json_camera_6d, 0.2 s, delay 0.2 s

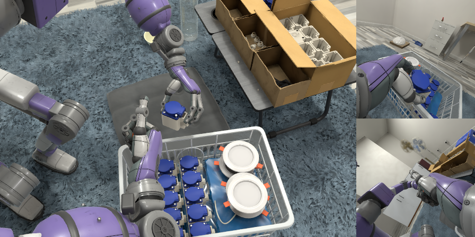R -118 6 621, -75 -54 39, 66 -63 40, 0, tips 66 95 79, 22 43 69, 5 43 68, -12 40 66. L -3 -11 958, -33 94 11, -89 -34 30, 64, tips 15 -6 124, 22 -80 126, 4 -89 125, -13 -83 122. Camera 1166, -4 -58 -82
{"right": {"position": [-0.118, 0.006, 0.621], "rotation": [-0.029, -0.561, -0.827, 0.662, -0.631, 0.405], "gripper": 0.000, "thumb": [0.066, 0.095, 0.079], "index": [0.022, 0.043, 0.069], "middle": [0.005, 0.043, 0.068], "ring": [-0.012, 0.040, 0.066]}, "left": {"position": [-0.003, -0.011, 0.958], "rotation": [-0.316, 0.000, -0.949, -0.891, -0.345, 0.296], "gripper": 0.064, "thumb": [0.015, -0.006, 0.124], "index": [0.022, -0.080, 0.126], "middle": [0.004, -0.089, 0.125], "ring": [-0.013, -0.083, 0.122]}}

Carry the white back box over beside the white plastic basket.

{"right": {"position": [-0.118, 0.006, 0.621], "rotation": [-0.030, -0.561, -0.827, 0.662, -0.631, 0.404], "gripper": 0.000, "thumb": [0.064, 0.096, 0.079], "index": [0.022, 0.044, 0.064], "middle": [0.006, 0.045, 0.064], "ring": [-0.012, 0.041, 0.064]}, "left": {"position": [-0.014, 0.038, 0.923], "rotation": [-0.466, -0.079, -0.881, -0.714, -0.555, 0.427], "gripper": 0.049, "thumb": [0.017, -0.043, 0.118], "index": [0.021, -0.058, 0.121], "middle": [0.004, -0.076, 0.123], "ring": [-0.012, -0.080, 0.121]}}
